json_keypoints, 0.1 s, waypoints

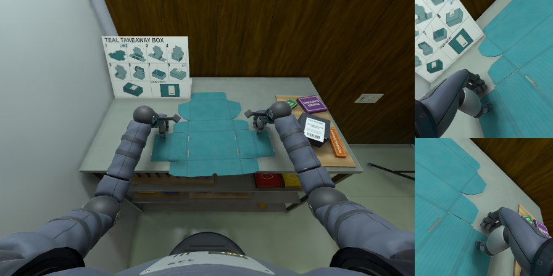R 626 -236 817, -9 0 -100, 100 0 -9, 35, tips 15 22 124, 21 72 125, 4 72 125, -12 72 122, -28 75 109. L 605 198 817, -9 1 -100, -100 0 9, 34, tips 15 -22 124, 21 -72 125, 4 -72 125, -12 -72 122, -28 -75 109. Base. Head 0 54. Camera 123 0 1438, 59 0 -81, 0 -100 0
{"right": {"points": [636.7, -235.8, 936.5, 598.9, -235.8, 819.4, 653.2, -235.9, 814.6], "thumb": [15.2, 22.3, 124.2], "index": [21.0, 71.7, 125.3], "middle": [4.1, 71.9, 125.1], "ring": [-12.4, 72.3, 121.7], "little": [-27.6, 74.8, 109.4]}, "left": {"points": [614.7, 197.0, 936.4, 577.4, 197.9, 819.1, 631.7, 197.9, 814.5], "thumb": [14.7, -22.3, 124.2], "index": [21.0, -71.7, 125.3], "middle": [4.1, -71.8, 125.1], "ring": [-12.4, -72.4, 121.7], "little": [-27.5, -74.8, 109.4]}, "base": [0.0, 0.0, 0.000], "head": [0.000, 0.943]}

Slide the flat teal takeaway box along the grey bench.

{"right": {"points": [635.3, -236.2, 929.4, 598.0, -235.8, 812.1, 652.4, -236.0, 807.5], "thumb": [15.4, 22.0, 124.2], "index": [20.9, 71.5, 125.4], "middle": [4.1, 71.8, 125.1], "ring": [-12.5, 72.9, 121.8], "little": [-27.6, 75.3, 109.3]}, "left": {"points": [615.5, 198.2, 929.2, 577.5, 197.9, 812.1, 631.8, 197.8, 807.2], "thumb": [14.7, -22.0, 124.2], "index": [20.9, -71.5, 125.4], "middle": [4.1, -71.7, 125.1], "ring": [-12.4, -73.3, 121.7], "little": [-27.6, -75.3, 109.2]}, "base": [0.0, 0.0, 0.001], "head": [-0.004, 0.942]}
